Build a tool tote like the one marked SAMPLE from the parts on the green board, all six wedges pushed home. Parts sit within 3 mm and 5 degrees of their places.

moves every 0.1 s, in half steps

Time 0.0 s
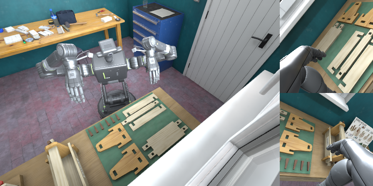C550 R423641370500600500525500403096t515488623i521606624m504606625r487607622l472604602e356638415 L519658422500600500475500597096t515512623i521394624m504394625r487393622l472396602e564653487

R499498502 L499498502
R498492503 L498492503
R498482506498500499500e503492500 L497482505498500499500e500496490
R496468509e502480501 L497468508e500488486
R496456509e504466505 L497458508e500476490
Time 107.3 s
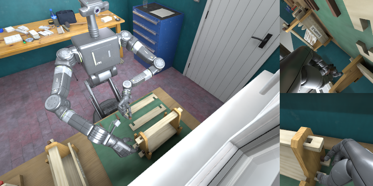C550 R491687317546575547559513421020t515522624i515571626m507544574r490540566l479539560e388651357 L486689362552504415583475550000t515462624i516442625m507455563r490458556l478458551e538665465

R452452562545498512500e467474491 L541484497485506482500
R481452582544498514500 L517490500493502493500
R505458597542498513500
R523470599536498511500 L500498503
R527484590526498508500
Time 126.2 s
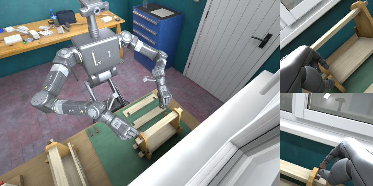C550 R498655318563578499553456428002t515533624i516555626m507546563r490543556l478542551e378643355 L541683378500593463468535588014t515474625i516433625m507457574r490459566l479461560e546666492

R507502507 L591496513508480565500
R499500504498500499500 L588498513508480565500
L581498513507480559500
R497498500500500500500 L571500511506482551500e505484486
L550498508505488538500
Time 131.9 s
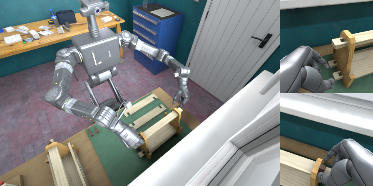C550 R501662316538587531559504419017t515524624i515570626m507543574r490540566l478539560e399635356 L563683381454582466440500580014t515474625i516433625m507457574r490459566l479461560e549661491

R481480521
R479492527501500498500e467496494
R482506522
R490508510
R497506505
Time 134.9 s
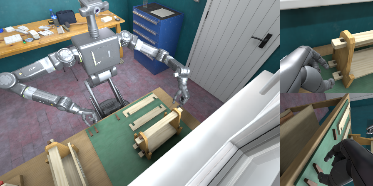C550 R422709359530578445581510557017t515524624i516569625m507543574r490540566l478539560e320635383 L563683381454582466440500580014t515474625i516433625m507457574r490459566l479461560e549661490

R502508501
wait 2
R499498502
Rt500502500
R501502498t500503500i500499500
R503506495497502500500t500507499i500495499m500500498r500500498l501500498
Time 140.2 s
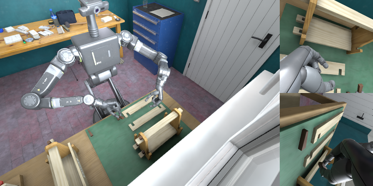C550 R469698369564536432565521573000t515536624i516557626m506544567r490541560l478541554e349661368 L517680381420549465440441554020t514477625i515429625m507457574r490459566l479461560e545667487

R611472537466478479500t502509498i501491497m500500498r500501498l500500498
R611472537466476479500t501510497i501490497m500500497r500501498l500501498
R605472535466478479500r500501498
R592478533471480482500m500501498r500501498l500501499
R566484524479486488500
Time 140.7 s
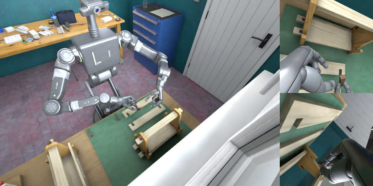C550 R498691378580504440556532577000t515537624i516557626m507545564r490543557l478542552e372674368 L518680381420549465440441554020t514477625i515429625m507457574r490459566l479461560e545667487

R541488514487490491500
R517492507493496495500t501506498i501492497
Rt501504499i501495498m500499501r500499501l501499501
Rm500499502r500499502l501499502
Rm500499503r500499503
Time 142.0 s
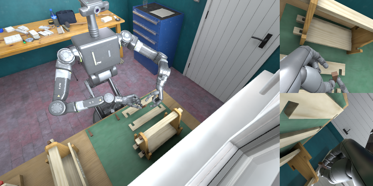C550 R504689380583497444554535577000t516536624i516557626m507544567r490542560l479540554e377675368 L517680381420549465440441554020t514477625i515429625m507457574r490459566l479461560e545667487

L480508486490510503500
R497498500 L476512486493508503500i500504500
L477510491t500495500i500504500
L483506496t500495500i500504500
L491502499t500495500i500504500
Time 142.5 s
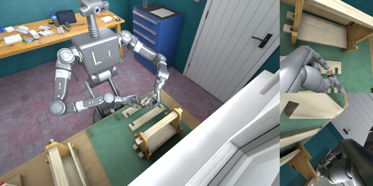C550 R504689380582497444554535577000t516536624i516557626m507544567r490542560l479540554e377675368 L513683378418546467444442559008t515469625i515435625m507457574r490459566l479461560e543669485

L496500499t500495500i500504500
Lt500495500i500504500
Lt500495500i500505500
Li500505500
Lt500497499i500503499
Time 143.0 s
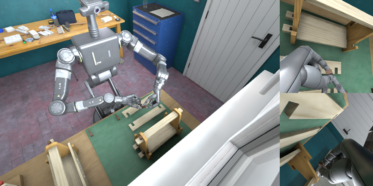C550 R504689380582497444554535577000t516536624i516557626m507544567r490542560l479540554e377675368 L512683378418546467444442559001t515464625i515439626m507457574r490459566l479461560e543670485

Lt501492497i501507497m500500498r500500498l500499498
Lt501489495i501509496m500500497r500500497l501500497
Lt501489496m500500497l501500497
Li501510497m500500497r500500497l501500497
Lm500500497r500500497
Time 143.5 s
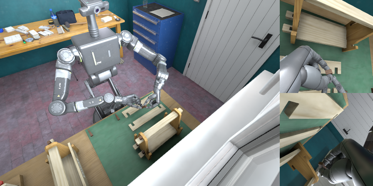C550 R504689380582497444554535577000t516536624i516557626m507544567r490542560l479540554e377675368 L512683378418546467444442559000t515463624i516440625m507456571r490459562l479461556e543670485

Rt501504499i500497499m500500501 Lm500500497l500500498
Rt500501500i500499500 Lm500500497r500500497l500500498
Rt500499500i500501500m500500499
Rt500498500i500501500m500500499 Lt501489497m500500497r500499497l500499498
Rt500498500i500502500
Rt500497500i500503500 Lm500500497l500499498
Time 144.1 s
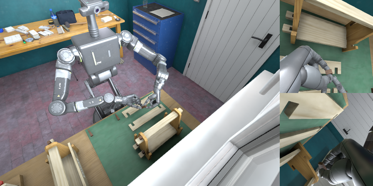C550 R504689380583497444554535577003t515534625i516559626m507544566r490542560l479540554e377675368 L512683378418546467444442559000t515463624i516440625m507456565r490459557l479460552e543670485

Rt500495500i499506500m500500501r500500501l500500501 Lm500499498r499499499l500499499
Rt500493500i499508500m500500502r500499503l500499502
Rm500501504r500498503l500499504
Rr500498503l500499504 Lm500499499r500499499l500499499
Rm500500502r500499503l500500503
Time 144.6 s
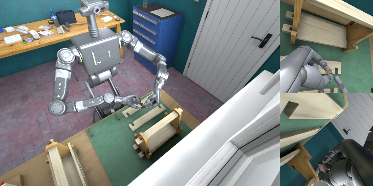C550 R504689380582497444554535577015t515527625i515568626m507545570r490540564l478539558e377675368 L512683378418546467444442559000t515462624i516440625m507455563r490458556l478458551e543670485

Rm499500502
hold
Rm500500502r500501501
R496496502m500500502
R490498508
R478498514m500500501r500500501
R463502518506502502500m500499501
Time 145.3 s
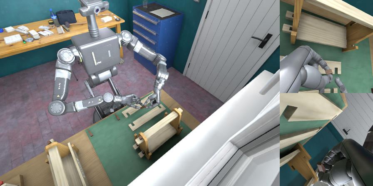C550 R503689381582497444554535577015t515526625i515568626m506544573r490540566l478539559e376675368 L512683378418546467444442559000t515462624i516440625m507454563r490457556l478458551e543670485

R450506519515508506500 L500496503498500499500
R436510514530516513500 L515490506496500495500
R427514507541524519500 L536482511492502490500e515482518
R417518503550530523500 L563472518490502483500
R413522502555534526500e448480500 L585468521484502477500
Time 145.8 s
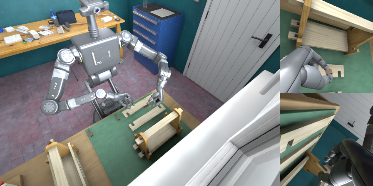C550 R485694384571525434563520575014t515526625i515568626m506543574r490540566l478539559e364675370 L520680380421550466441449562000t515462624i516440625m507454563r490457556l478458551e545667488

R410520500556534527500e448472498 L598468517479502471500
R412522500558534526500e448470500 L601476510476504464500
R415526499556532525500 L601488495472506456500
R422528496550530523500 L600500482467506450500
R439534496538522519500 L599512474464506448500
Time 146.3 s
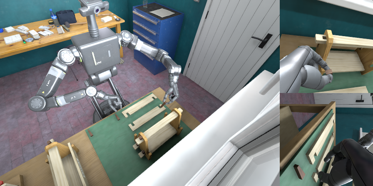C550 R461702384542570442580502559014t515526625i515568626m506543574r490540566l478539559e350667371 L547676380439565455433487573000t515462624i516440625m507454563r490457556l478458551e548664495

R460536498525514513500 L595516469462504446500
R481530499513508506500 L578528462462504446500
R494522501 L559538454465504449500
R499510502 L530552443471504455500
L504558439476504464500
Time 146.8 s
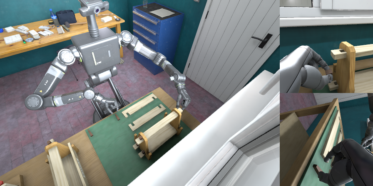C550 R456709384533579448584500554014t515526625i515568626m506543574r490540566l478539559e346666372 L566684368467569436443539572000t515462624i516440625m507454563r490457556l478458551e543671490

L483554444483502476500
L477540457489500485500
L478524475493500493500
L484510489
L492502497
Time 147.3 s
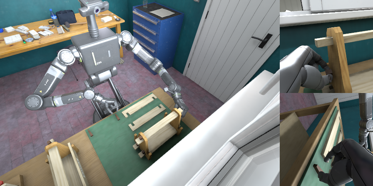C550 R456709384533579448584500554014t515526625i515568626m506543574r490540566l478539559e346666372 L563694358475567430449553568000t515462624i516440625m507454563r490457556l478458551e537678482

hold
hold
hold
R501502498 L498506503501500498500
R503508495 L497514505
R506514492 L497516505
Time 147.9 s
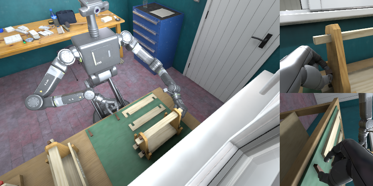C550 R456710383533579448584500554014t515526625i515568626m506543574r490540566l478539559e346667372 L562696359476567430450553569000t515462624i516440625m507454563r490457556l478458551e536679482

R507516490 L495510504502500501500
R508518489 L494504505503498502500
R508516489 L495502507508498503500
R506512492 L499498502516500509500
R503506495 L503494495521502515500
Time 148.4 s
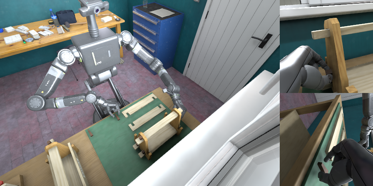C550 R458715380533579448584500554014t515526625i515568626m506543574r490540566l478539559e348668372 L561698359474571434447547571000t514462624i516440625m507454563r490457556l478458551e537678482

L507494490525500520500
R500500500 L508494489526500518500
L508496489526500518500t503490497
L508500489526500518500
L509502487527500517500
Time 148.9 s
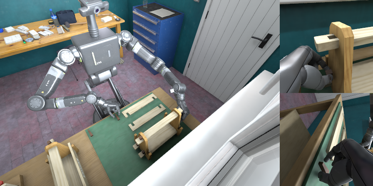C550 R458715380533579448584500554014t515526625i515568626m506543574r490540566l478539559e348669372 L563697357461578451442520579000t515463625i516441625m507454563r490457556l478458551e539669472

L509506487524500514500
L508508489520500509500
L505512493515500506500
L502514497504498501500
L501518498
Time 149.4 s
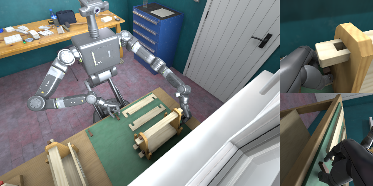C550 R458715380533579448584500554014t515526625i515568626m506543574r490540566l478539559e348669372 L565700355454581463441503580000t516463625i516441625m507454563r490457556l478458551e537663462

L498522499494500501500
L498522499
L497516500
L497506500499500502500
L497502500
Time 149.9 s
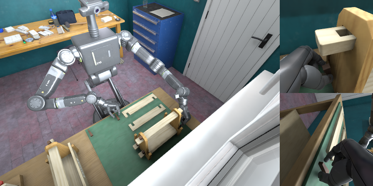C550 R458715380533579448584500554014t515526625i515568626m506543574r490540566l478539559e348669372 L565704354454580461441505580000t516463625i516441625m507454563r490457556l478458551e536665461

hold
L497500500t500489496
L497496500
L497492500
L499486502496500495500
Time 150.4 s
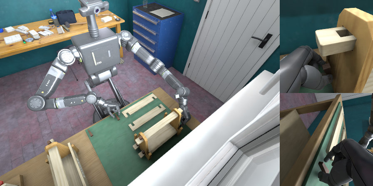C550 R458715380533579448584500554014t515526625i515568626m506543574r490540566l478539559e348669372 L565704354453579461441504580000t515463624i516441625m507454563r490457556l478458551e536665461

L497484500492498487500e512506525
L495488504485498480500
L495492504480498476500
L495496504480498473500
L493496503480498473500
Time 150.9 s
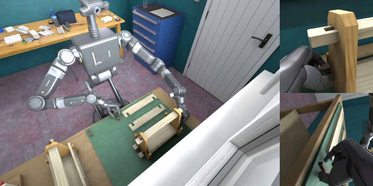C550 R458715380533579448584500554014t515526625i515568626m506543574r490540566l478539559e348669372 L565702354468581450442525577000t514462624i516440625m507454563r490457556l478458551e538670470

L493498503480498473500
L493498503481498475500t502490497
L493498503483500479500
L495498504487500484500
hold
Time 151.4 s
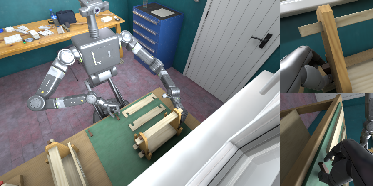C550 R458715380533579448584500554014t515526625i515568626m506543574r490540566l478539559e348669372 L564702354485577438449548571000t515463624i516440625m507454563r490457556l478458551e537676476

hold
hold
hold
L499502502506500502500
L500508503510498502500
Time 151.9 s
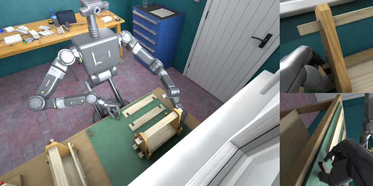C550 R458715380533579448584500554014t515526625i515568626m506543574r490540566l478539559e348669372 L564703354485578439449546572000t515463624i516440625m507454563r490457556l478458551e537676476

L498508503509498501500
L497506505504498501500
L494504508503500502500
L494504508507500505500
L498502503515500510500
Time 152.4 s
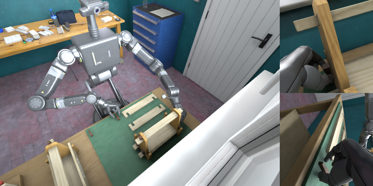C550 R458715380533579448584500554014t515526625i515568626m506543574r490540566l478539559e348669372 L563705356484581444447540574000t515462624i516440625m507454563r490457556l478458551e536676476

L500498500521500515500
L501498498523500516500
L504498498523500516500
L505500496525500517500
L503502495525500517500
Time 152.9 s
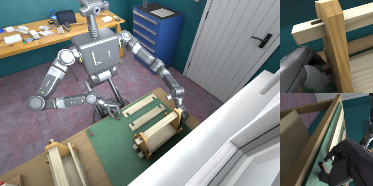C550 R458715380533579448584500554014t515526625i515568626m506543574r490540566l478539559e348669372 L564705355471588462442515580000t515462624i516440625m507454563r490457556l478458551e537669468

L503500495522500513500
L502498497521500512500
L502496497515500510500
L501496498508500506500
R499498502 L501498498502500501500
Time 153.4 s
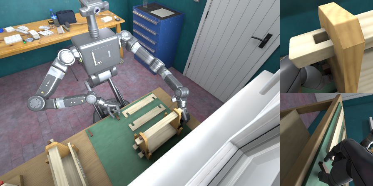C550 R458715380533579448584500554014t515526625i515568626m506543574r490540566l478539559e348669372 L564706354463589474442499581000t515463624i516440625m507454563r490457556l478458551e535662458

L503496500497500498500
hold
hold
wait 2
L502498501
hold
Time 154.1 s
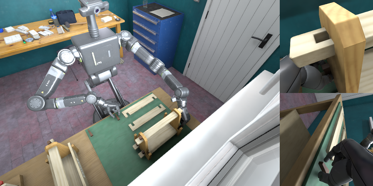C550 R458715380533579448584500554014t515526625i515568626m506543574r490540566l478539559e348669372 L564705354464589473442501581000t515463624i516440625m507454563r490457556l478458551e535662458

L502496501
hold
hold
hold
Lt500495499i501505499
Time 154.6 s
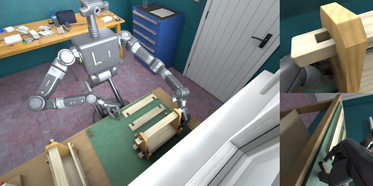C550 R458715380533579448584500554014t515526625i515568626m506543574r490540566l478539559e348669372 L565705354464589473442501581000t516463624i516440625m507454563r490457556l478458551e535662458

Lt500501500i500501500
Li500499500
Lt500501500i500498500
Lt500502500i500498500
Lt500503500i499497500
